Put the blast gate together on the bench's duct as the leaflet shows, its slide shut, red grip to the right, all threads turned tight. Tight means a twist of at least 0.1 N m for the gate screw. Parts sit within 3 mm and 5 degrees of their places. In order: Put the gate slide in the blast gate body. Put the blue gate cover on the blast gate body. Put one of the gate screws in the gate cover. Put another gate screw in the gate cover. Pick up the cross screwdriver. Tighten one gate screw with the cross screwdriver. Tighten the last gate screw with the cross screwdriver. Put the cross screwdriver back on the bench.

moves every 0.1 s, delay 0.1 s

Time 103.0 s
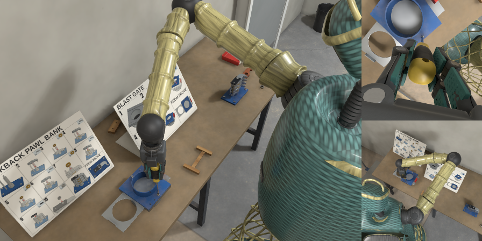C547 R475734407500600499599500483031e503637518

R500501501500551500500e501500501
R500501501500551500500e501499501
R500501500500551500500e500498499
R500501500500551500500e500498499
R501501500500550500500e500499499
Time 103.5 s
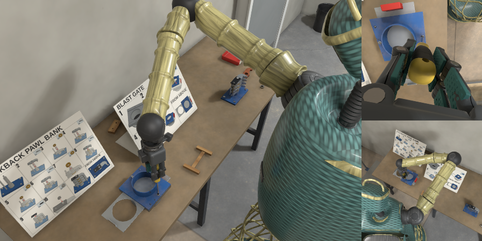C547 R475734408500600499542499409031e503636518

R501501500500550500500
R501501500500551500500e500498499
R500501500500551500500e500501500
R500501500500550500500
R501501500500550500500e500498499
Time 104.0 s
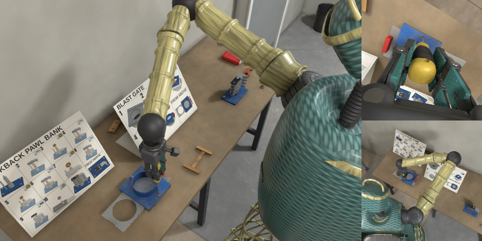C547 R475734408500600499449499414031e504635518

R501500499500550500500
R501498499500533500500e500498499
R500494499500509500500
R500493500500483500500
R500495500500462500500e502500503
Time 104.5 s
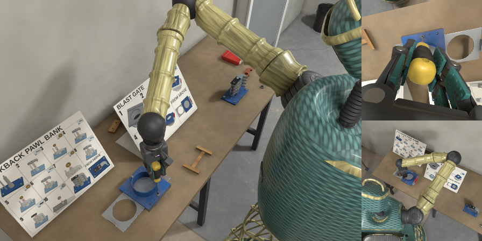C547 R475733408500600499412500452031e504633517

R499497500500453500500e501505503
R499499500500450500500
R499500499500450500500e499503500
R499499499500450500500e499506501
R499499499500450500500
